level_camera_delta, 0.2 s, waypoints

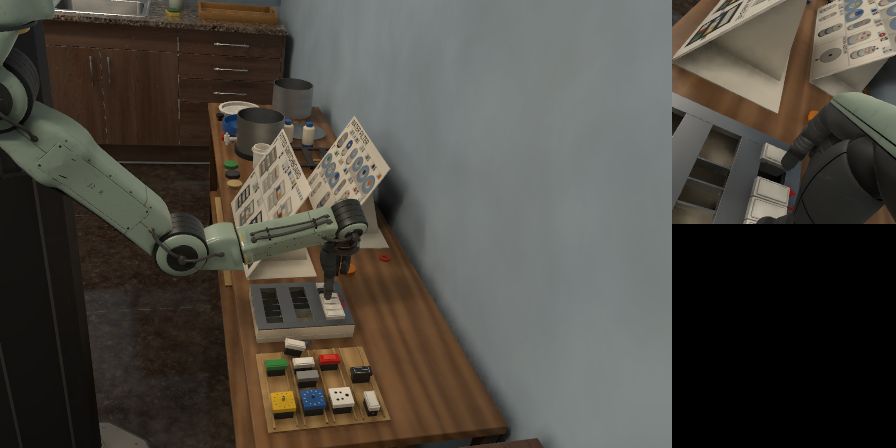R 79 834 1172, 1 99 -10, 1 10 99, 35, tips 19 19 148, 19 94 150, 8 52 89, -13 48 80. Base. Camera 927, 6 49 87, 99 -12 0

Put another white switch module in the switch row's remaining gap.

R494499482498519501499t500500500i499499500m500500500r500500500 B500500500
